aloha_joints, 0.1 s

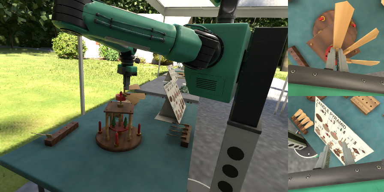R joints 108 109 -92 117 125 -87 -60, 362 -486 427, 20 59 -78, 95 -32 1, 28. L joints 106 50 -110 128 93 -77 -21, 441 197 300, 0 -1 -100, -99 13 0, 5. Torso joints 703. Base. Camera -106 807 515, 55 -78 -30, -80 -59 8
[1.844, 0.877, -1.928, 2.242, 1.617, -1.343, -0.369, 0.04, 1.884, 1.909, -1.604, 2.034, 2.188, -1.518, -1.046, 0.26, 0.703, 0.000, 0.000, 0.000]

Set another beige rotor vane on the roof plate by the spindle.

[1.837, 0.880, -1.932, 2.242, 1.608, -1.339, -0.370, 0.00, 1.884, 1.908, -1.604, 2.034, 2.188, -1.517, -1.046, 0.26, 0.703, 0.000, 0.000, 0.000]
